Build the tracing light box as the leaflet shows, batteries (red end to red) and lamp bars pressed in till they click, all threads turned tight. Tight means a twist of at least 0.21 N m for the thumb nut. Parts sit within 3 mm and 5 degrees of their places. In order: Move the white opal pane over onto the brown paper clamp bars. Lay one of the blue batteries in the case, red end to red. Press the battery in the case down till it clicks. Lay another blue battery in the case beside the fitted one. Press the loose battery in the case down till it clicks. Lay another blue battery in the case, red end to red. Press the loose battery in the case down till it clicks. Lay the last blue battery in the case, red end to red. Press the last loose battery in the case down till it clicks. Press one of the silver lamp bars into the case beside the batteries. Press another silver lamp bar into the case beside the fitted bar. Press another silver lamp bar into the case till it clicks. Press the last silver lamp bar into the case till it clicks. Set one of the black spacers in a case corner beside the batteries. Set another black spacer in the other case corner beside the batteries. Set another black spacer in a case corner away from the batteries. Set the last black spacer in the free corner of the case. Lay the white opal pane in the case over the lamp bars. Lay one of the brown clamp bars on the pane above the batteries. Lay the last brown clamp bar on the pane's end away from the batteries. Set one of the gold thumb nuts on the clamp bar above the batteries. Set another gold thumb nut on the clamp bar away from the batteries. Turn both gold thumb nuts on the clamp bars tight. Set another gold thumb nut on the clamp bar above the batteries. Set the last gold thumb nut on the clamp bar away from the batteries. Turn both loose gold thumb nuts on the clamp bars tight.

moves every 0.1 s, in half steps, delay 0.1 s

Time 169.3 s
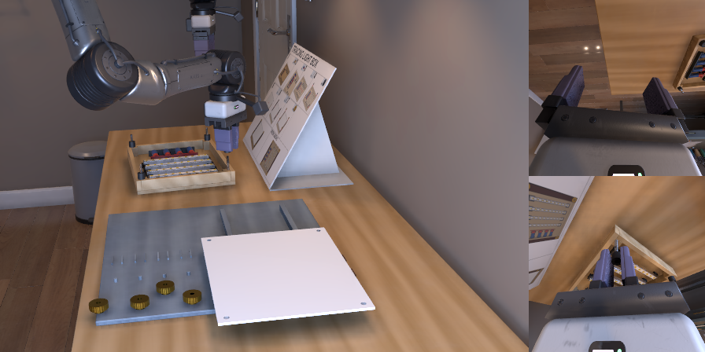C518 R477608636500600500454500411015e426554573 L456574766500600500491500400094e419479820

R500510500
R500522500
R498532501
R498538501
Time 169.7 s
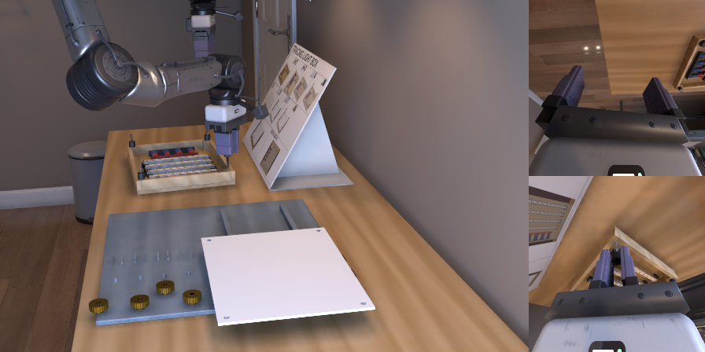C518 R477610636500600500453500411015e426554573 L456574766500600500491500400094e419479820

R500540500e499504506
R500534500500500500512
R500518500
hold
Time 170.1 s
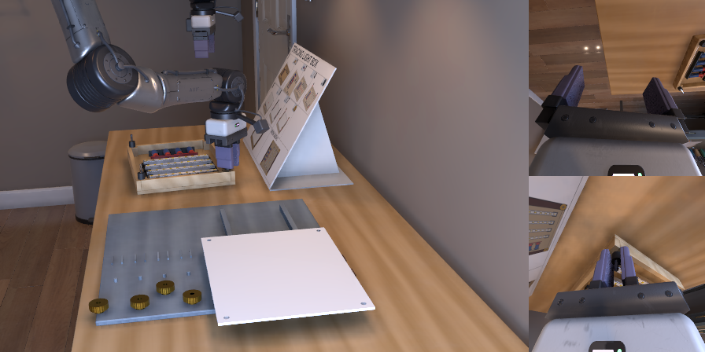C518 R477618636500600500454500411020e425556575 L456574766500600500491500400094e419480820

R500500500
hold
hold
R500488500
R500472500
